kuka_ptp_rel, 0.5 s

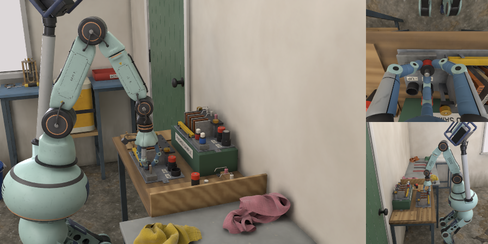R joints 14 9 137 3 24 -76, 290 -80 44, 0 -2 -100, 51 86 -1, 23, tips 0 -18 146, 18 10 146, -17 10 146. Torso joints 214. Base. Camera -87 -1645 782, 31 89 -33, 94 -33 -1

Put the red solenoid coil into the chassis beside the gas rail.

PTP_REL {A1 0.05, A2 -1.26, A3 -0.11, A4 -0.14, A5 1.34, A6 0.11}
GRIP(38.4)
SET_thumb({thumb_x 0.0, thumb_y -15.5, thumb_z 2.0})
SET_index({index_x 13.6, index_y 8.8, index_z 1.9})
SET_middle({middle_x -13.6, middle_y 8.2, middle_z 2.0})
